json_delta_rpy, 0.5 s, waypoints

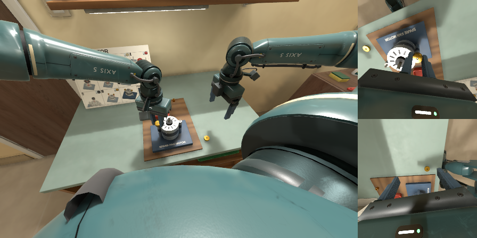R 321 -354 165, 0 -1 -100, -99 13 0, 97. L 399 -112 128, 0 0 -100, 75 67 0, 23. Base. Head -29 50. Camera 96 -38 506, 56 -32 -76, -49 -87 0

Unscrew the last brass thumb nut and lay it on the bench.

{"right": {"position": {"x": 2.5, "y": -3.7, "z": 7.0}, "rotation": {"roll": 0.0, "pitch": 0.0, "yaw": -9.0}}, "left": {"position": {"x": 0.0, "y": 0.0, "z": -0.1}, "rotation": {"roll": 0.0, "pitch": 0.0, "yaw": 69.5}, "grip": 0.14}, "head": {"pan": 0.0, "tilt": -0.1}}
